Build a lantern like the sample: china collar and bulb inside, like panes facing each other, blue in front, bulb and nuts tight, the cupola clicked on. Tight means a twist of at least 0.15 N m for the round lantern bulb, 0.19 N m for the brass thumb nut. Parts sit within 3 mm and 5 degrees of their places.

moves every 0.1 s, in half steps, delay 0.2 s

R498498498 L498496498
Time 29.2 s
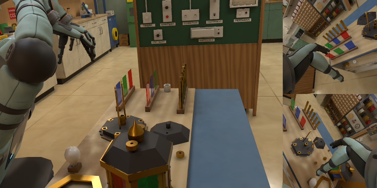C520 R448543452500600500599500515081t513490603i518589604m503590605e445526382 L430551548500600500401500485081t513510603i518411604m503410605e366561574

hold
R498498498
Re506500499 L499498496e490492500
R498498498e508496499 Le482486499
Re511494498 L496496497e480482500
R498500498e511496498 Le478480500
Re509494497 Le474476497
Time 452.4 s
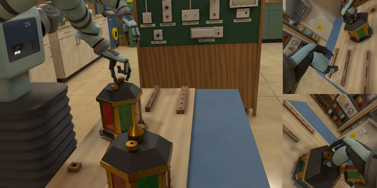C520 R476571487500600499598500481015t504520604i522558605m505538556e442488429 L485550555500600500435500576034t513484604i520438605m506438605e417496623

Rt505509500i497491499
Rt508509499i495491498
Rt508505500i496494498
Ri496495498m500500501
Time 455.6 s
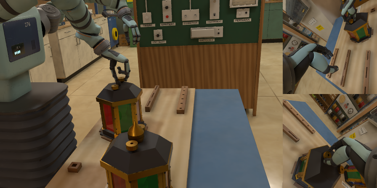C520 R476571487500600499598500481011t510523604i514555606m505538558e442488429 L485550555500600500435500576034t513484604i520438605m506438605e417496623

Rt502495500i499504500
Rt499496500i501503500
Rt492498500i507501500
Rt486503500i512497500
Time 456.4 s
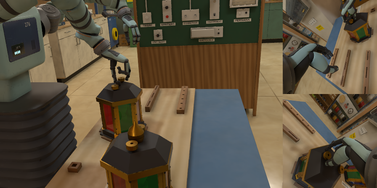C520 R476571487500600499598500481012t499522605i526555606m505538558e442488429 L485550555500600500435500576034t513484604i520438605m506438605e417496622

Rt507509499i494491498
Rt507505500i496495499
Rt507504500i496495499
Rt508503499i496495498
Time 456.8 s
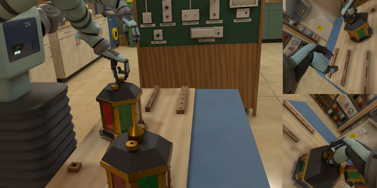C520 R476571487500600499598500480003t500529604i524549605m505538558e442488429 L485550555500600500435500576034t513484604i520438605m506438605e417496622

Rt509503499i495496498
Rt510504499i494496498
Rt510505499i493495498
Rt510506498i494494498
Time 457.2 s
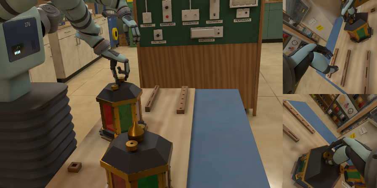C520 R476571487500600499598500481007t503526604i521552606m505538558e442488429 L485550555500600500435500576034t513484604i520438605m506438605e417496622

Rt510507498i496493498
hold
Rt504499500i498502500
Rt503496500i499505500
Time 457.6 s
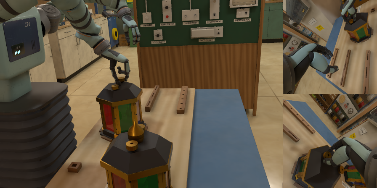C520 R476571487500600499598500481011t511523605i514555606m505538558e442488429 L485550555500600500435500576034t513484604i520438605m506438605e417496623

Rt501496499
Rt495497499i504502499
R498498498t488501500i510499500
Rt485505500i513495499
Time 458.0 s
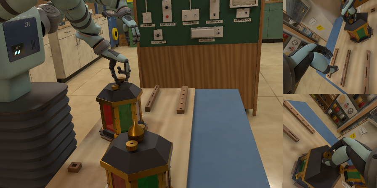C520 R476571487500600499598500481017t514519604i513559606m505538558e442488429 L485550555500600500435500576034t513484604i520438605m506438605e417496623

Rt489508500i511493500
Rt496508500i504492499
Rt503509500i498492499
Rt506509499i494491498
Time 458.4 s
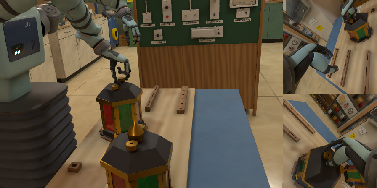C520 R476571487500600499598500480009t499524604i527554605m505538558e442488429 L485550555500600500435500576034t513484604i520438605m506438605e417496622

Rt507505500i495494499
Rt507504500
Rt507504499i496495498
Rt508504499i495495498
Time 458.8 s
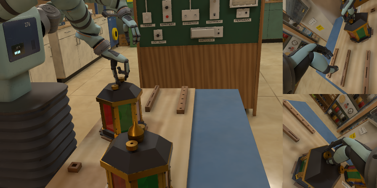C520 R476571487500600499598500480004t501528604i524550606m505538558e442488429 L485550555500600500435500576034t513484604i520438605m506438605e417496623

Rt509504499i494496498
Rt510505499i494495498
Rt510506498i494494497
Rt510507498i495493498
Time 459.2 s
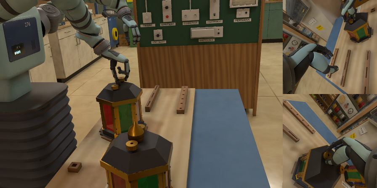C520 R476571487500600499598500481008t504525604i520553606m505538558e442488429 L485550555500600500435500576034t513484604i520438605m506438605e417496622

Rt509508498
Rt505500500i498500500
Rt503497500i499503500
Rt501495500i499504500
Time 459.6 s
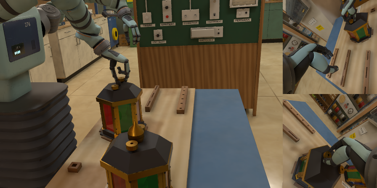C520 R476571487500600499598500481011t512523605i513555606m505538558e442488429 L485550555500600500435500576034t513484604i520438605m506438605e417496623

Rt497496499i502503499
Rt491499499i508501499
Rt486504500i513497500
Rt486507500i513494500
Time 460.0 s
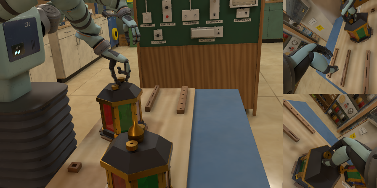C520 R476571487500600499598500481018t512518604i514559605m505538558e442488429 L485550555500600500435500576034t513484604i520438605m506438605e417496623

Rt493508500i507493500
Rt501509500i500492499
Rt506510499i495491498
Rt507509499i495491498
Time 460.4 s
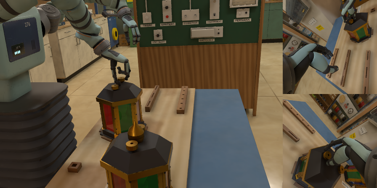C520 R476571487500600499598500480008t498525604i527553605m505538558e442488429 L485550555500600500435500576034t513484604i520438605m506438605e417496622

Rt507505500i496494499
Rt507504500i495495499
Rt508504499i495495498
Rt509504499i494495498
Rt510504498i494495497
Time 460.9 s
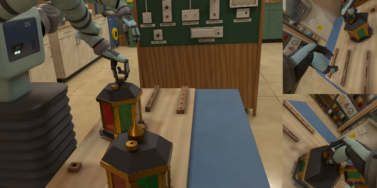C520 R476571487500600499598500480004t501528605i524550606m505538558e442488429 L485550555500600500435500576034t513484604i520438605m506438605e417496622

Rt511505498i494495497
Rt510507498i494494498
Rt509508498
hold
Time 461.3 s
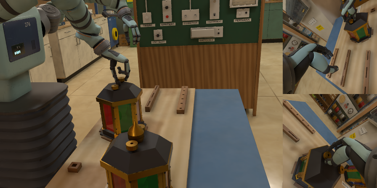C520 R476571487500600499598500481010t507524604i518554605m505538558e442488429 L485550555500600500435500576034t513484604i520438605m506438605e417496623

Rt504498500i499502500
Rt502495500i499504500
Rt500495500i500504500
Rt493498500i505502500
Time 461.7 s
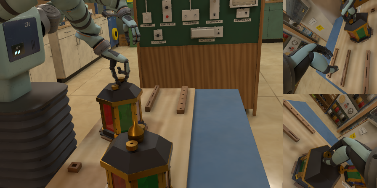C520 R476571487500600499598500481012t513523604i513556606m505538558e442488429 L485550555500600500435500576034t513484604i520438605m506438605e417496623

Rt487502500i511498500
Rt485506500i514494500
Rt490508499i510493499
Rt498508500i503492499
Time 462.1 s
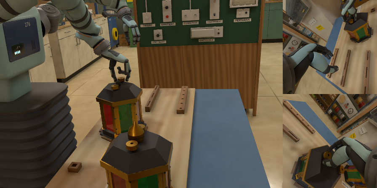C520 R476571487500600499598500481017t507519605i518559606m505538558e442488429 L485550555500600500435500576034t513484604i520438605m506438605e417496623

Rt504509499i496491498
Rt507509499i494491498
Rt507505500i495494499
hold
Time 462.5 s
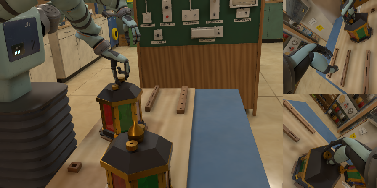C520 R476571487500600499598500480004t499528604i526550605m505538558e442488429 L485550555500600500435500576034t513484604i520438605m506438605e417496622

Rt508504499i496495498
Rt509504499i495495498
Rt510504498i494496497
Rt510505498i493495497
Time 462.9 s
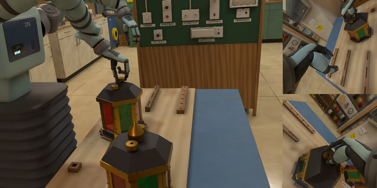C520 R476571487500600499598500481005t501527605i523550606m505538558e442488429 L485550555500600500435500576034t513484604i520438605m506438605e417496622

Rt510506498i494494497
Rt509508498i495493498
Rt508508498
Rt504499500i498501500
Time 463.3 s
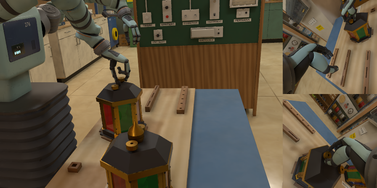C520 R476571487500600499598500481011t508523604i516554605m505538558e442488429 L485550555500600500435500576034t513484604i520438605m506438605e417496623

Rt502496500i499504500
Rt501496500
Rt496497500i503503500
Rt490500500i510499500
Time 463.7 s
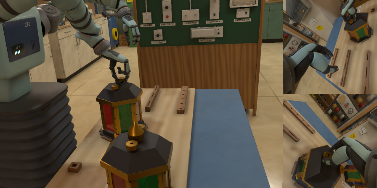C520 R476571487500600499598500481014t513521604i512557606m505538558e442488429 L485550555500600500435500576034t513484604i520438605m506438605e417496623

Rt486504500i514495500
Rt487507500i512493500
Rt494508500i505493500
Rt501509500i498492499
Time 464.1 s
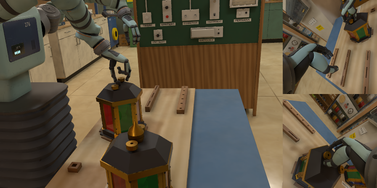C520 R476571487500600499598500481016t504520605i522557606m505538558e442488429 L485550555500600500435500576034t513484604i520438605m506438605e417496623

Rt507510499i495491498
Rt508506499i495493498
hold
Rt507504499i495495498
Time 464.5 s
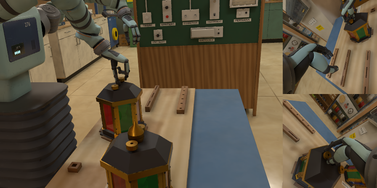C520 R476571487500600499598500480003t500528605i525550605m505538558e442488429 L485550555500600500435500576034t513484604i520438605m506438605e417496622

Rt508504499i495495498
Rt509504499i494496498
Rt510505499i494495498
Rt510506498i494494497
